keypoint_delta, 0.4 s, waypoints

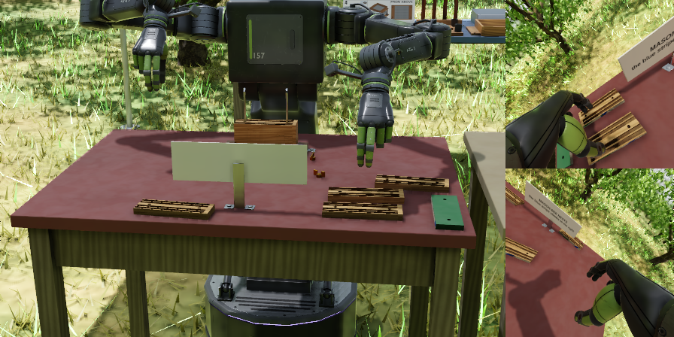R -251 398 1857, 0 100 0, -15 0 -99, 69, tips 15 5 125, 24 89 126, 6 89 126, -10 40 66, -21 39 60. L 239 506 1553, -2 100 2, 15 -2 99, 69, tips 15 -4 125, 24 -88 125, 6 -89 125, -10 -40 66, -21 -39 59. Base. Camera 616, -1 32 95, 100 2 0

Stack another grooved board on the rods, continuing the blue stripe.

R499500500501500505500500496t500499500i499500500m500501500r500500500l500500500 L471559423500502500499499491t500500500i500500500m500499500r500500500l500500500 B500500500
